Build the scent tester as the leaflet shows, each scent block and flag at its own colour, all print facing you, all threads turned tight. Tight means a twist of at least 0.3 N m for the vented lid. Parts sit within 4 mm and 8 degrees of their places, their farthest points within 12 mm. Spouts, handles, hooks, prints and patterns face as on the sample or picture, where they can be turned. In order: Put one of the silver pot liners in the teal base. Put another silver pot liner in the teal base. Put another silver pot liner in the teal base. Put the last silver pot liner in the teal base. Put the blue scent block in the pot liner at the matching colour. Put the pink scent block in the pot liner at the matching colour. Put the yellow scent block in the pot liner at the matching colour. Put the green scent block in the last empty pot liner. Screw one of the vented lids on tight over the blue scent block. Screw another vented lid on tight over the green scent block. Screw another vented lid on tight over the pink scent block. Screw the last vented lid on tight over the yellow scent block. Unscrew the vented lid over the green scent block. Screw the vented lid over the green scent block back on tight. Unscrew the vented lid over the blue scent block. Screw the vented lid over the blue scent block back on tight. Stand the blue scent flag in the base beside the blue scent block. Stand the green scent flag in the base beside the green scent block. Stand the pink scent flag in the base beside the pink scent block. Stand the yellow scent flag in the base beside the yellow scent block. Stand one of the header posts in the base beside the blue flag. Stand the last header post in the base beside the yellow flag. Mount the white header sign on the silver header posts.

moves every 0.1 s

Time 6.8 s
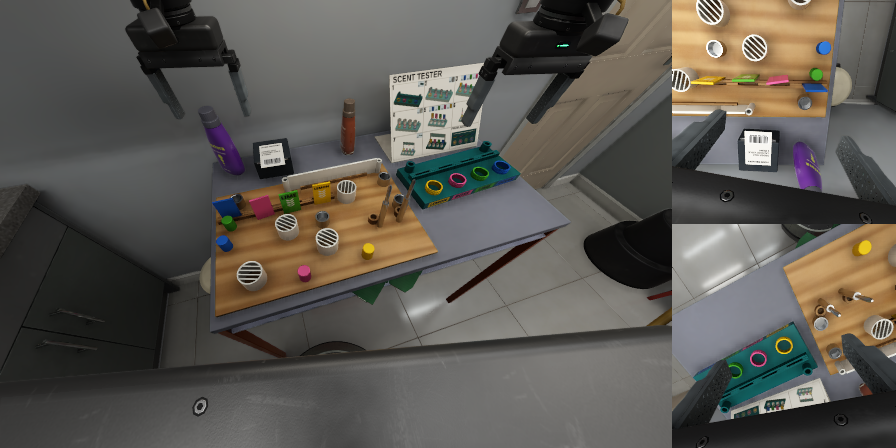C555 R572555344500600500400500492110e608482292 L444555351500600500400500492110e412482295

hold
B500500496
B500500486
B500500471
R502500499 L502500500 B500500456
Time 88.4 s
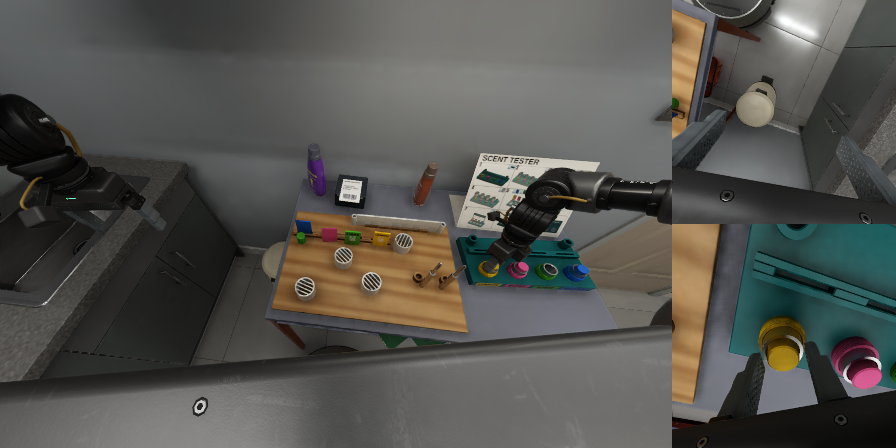C555 R623661323508598484588501547041e643555294 L395596315500600500400500497110e356512270

R499483500
R493474502
R483471504501501500500
R469471507502503500503
R456473509502504501500e488485518
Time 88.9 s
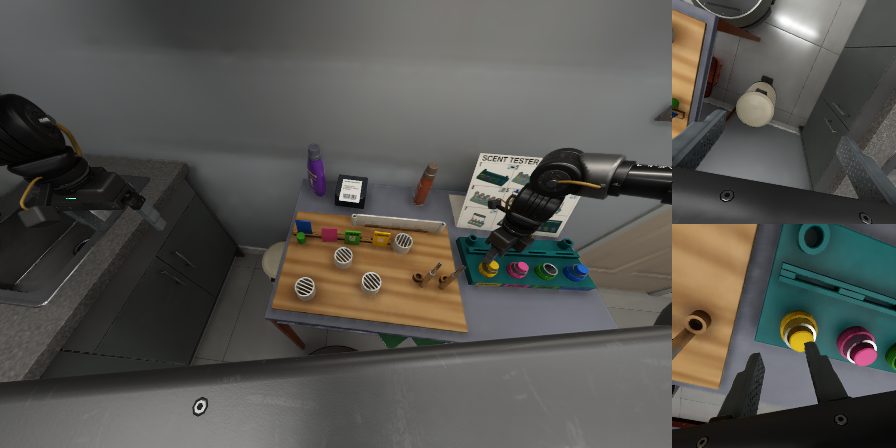C555 R614648325507599487590500544041e643550295 L395596315500600500400500497110e356512271

R447477511502504501500
R444481511502504501500
R444485510502504501500
R443487510502504502500
R444489510502504502500e468494531
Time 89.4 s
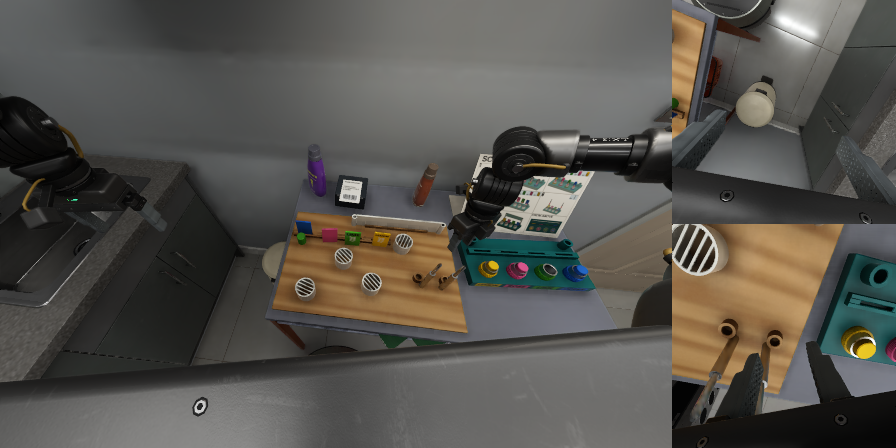C555 R585640330504599490593500538044e632546309 L395597315500600500400500497110e357512271

R443491510503505502500e462487532
R441492510503505501500e457484533
R441493509503505501500e456491530
R441494509503504501500e453495528
R442496508503504502500
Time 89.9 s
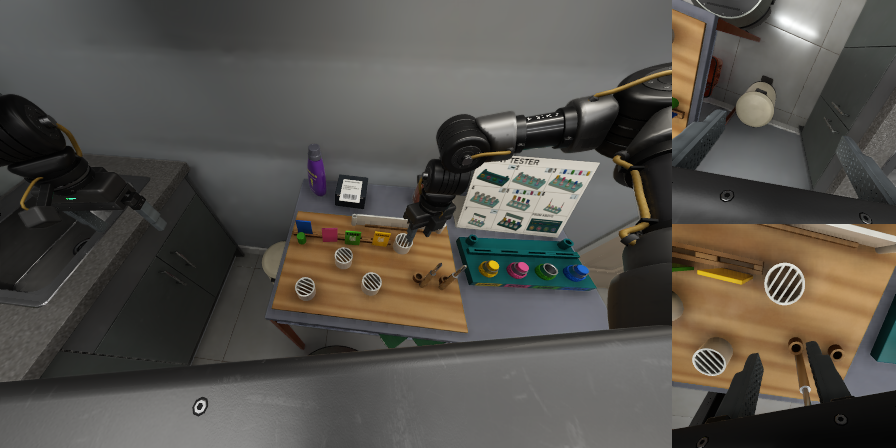C555 R556636335502600495595499530044e610541325 L395596315500600500400500497110e357512270

R443497509503505502500
R442498509503505501500
R442499509503505501500
R441500509503505501500
R441502509504505501500e446503511
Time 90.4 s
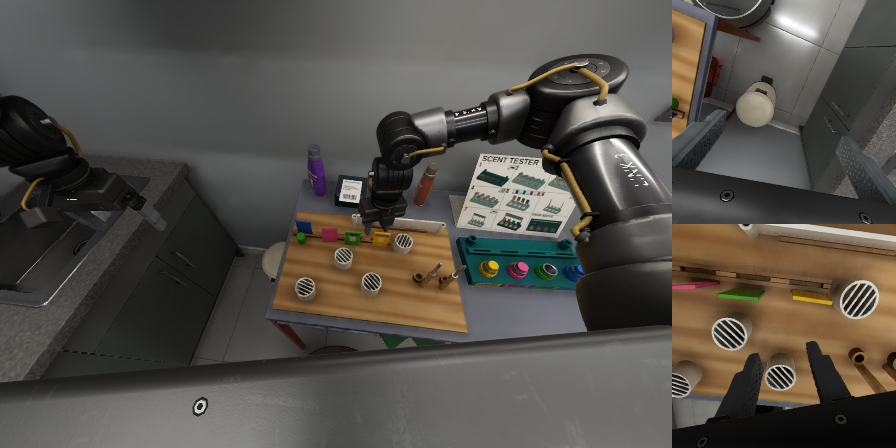C555 R526636340500600500598500522044e584542334 L395596315500600500400500497110e357512270

R441503509504505501500e445503508
R443505509504505501500e444505504
R442507510504506501500
R444510511504506501500
R444514512505506501500
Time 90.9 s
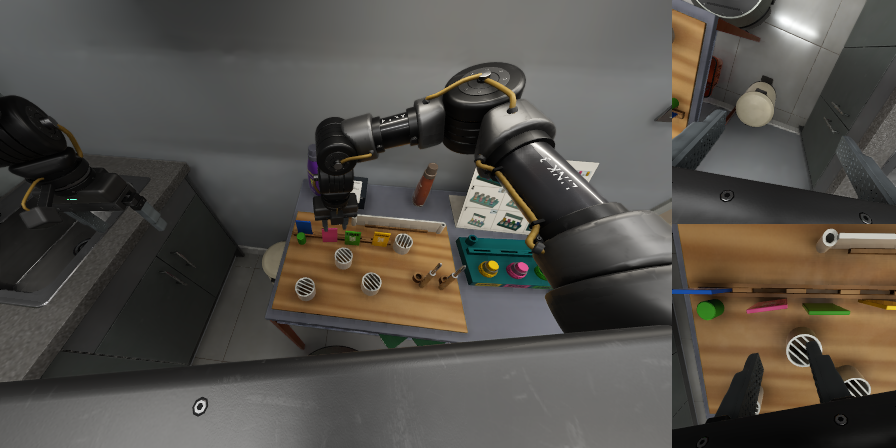C555 R497640345499600507599500512044e555546336 L395596315500600500400500497110e357512270

R446519513505507501500
R449524515505507501500
R455530516505507500500
R462537517506507500500
R472537515505506500500
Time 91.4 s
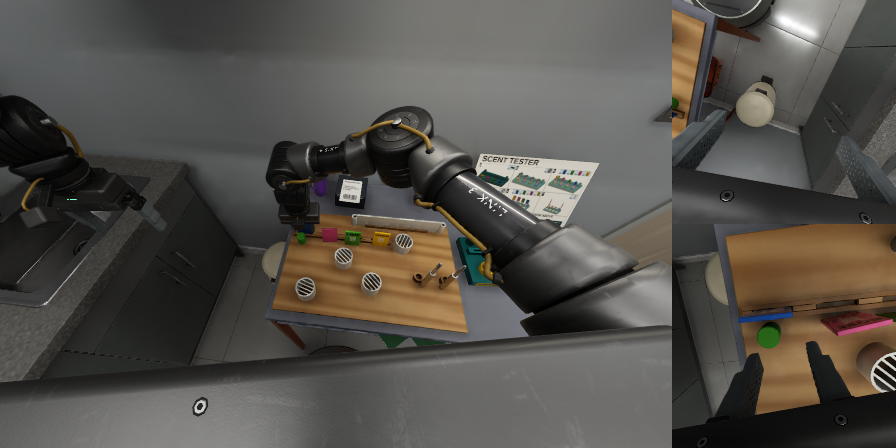C555 R473655353501599515600500499044e528558329 L395596315500600500400500497110e357512270

R482531512504504501500
R491519508503502501500
R498509504
hold
R501500500
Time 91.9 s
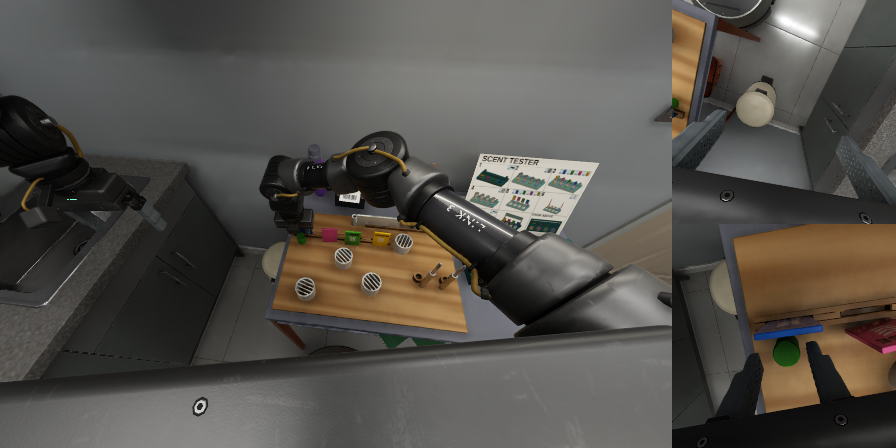C555 R469662355500598518600500496044e520565324 L395596315500600500400500497110e357512270

hold
R500501500
R501507500
R502513500
R502515499499500499500
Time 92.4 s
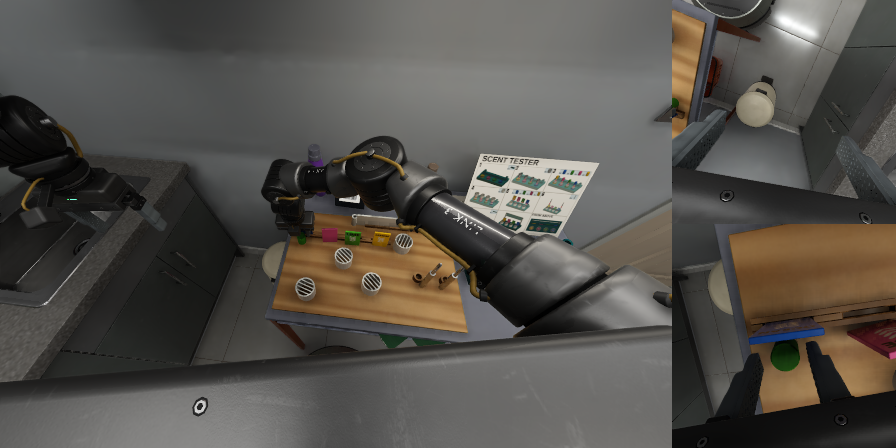C555 R470665355501598518600500496044e519567324 L395596315500600500400500497110e357512270

R500512499e497513495
R500507500500500500500
hold
R501499501
R500499500500500500460
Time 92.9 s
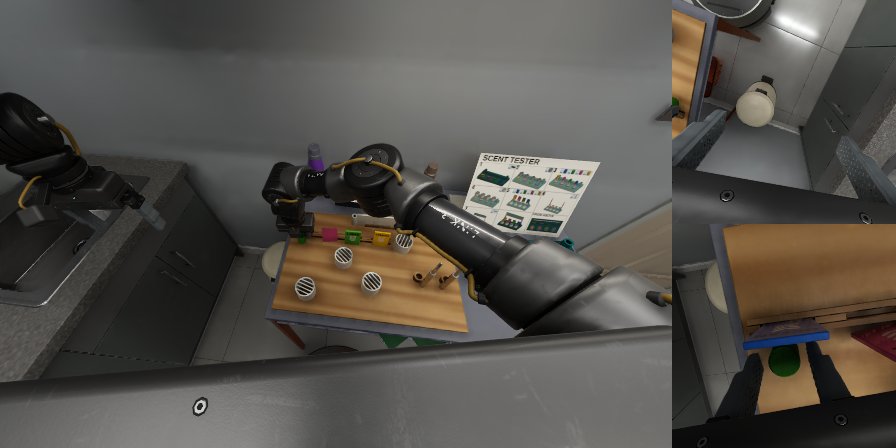C555 R470667355501599517600500497044e519570322 L395595315500600500400500497110e357512270

R500500500500500500460
R500500500500500500460
hold
R500498500
R501488500
R502474500
